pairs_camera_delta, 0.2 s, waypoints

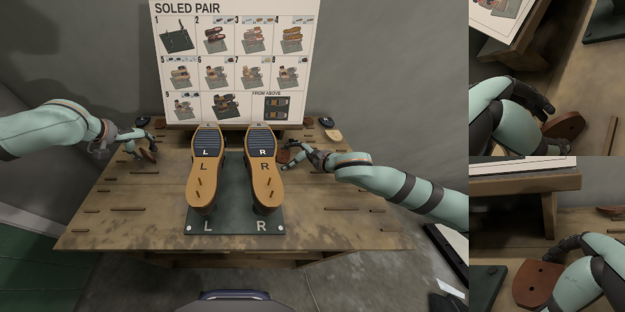R 172 2 541, -73 28 62, 26 -72 64, 81, tips 13 -13 102, 19 76 105, 3 129 86. L -280 -10 495, 0 65 76, -53 64 -55, 34, tips 13 -16 105, 18 -62 106, 4 -63 105. Base. Head 0 33. Camera 421, 0 -65 -76

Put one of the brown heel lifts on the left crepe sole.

R: position x=+0 y=+1 z=+1 rotation rx=-0.2 ry=+0.0 rz=-0.1 thumb thumb_x=-2 thumb_y=+0 thumb_z=+0 index index_x=-2 index_y=-3 index_z=+1 middle middle_x=+0 middle_y=+0 middle_z=+0 | L: position x=+0 y=+0 z=+0 grip=-10 thumb thumb_x=+0 thumb_y=-6 thumb_z=+0 index index_x=+0 index_y=+6 index_z=+0 middle middle_x=+0 middle_y=+5 middle_z=+0 | head pan=-0.2 tilt=-0.2
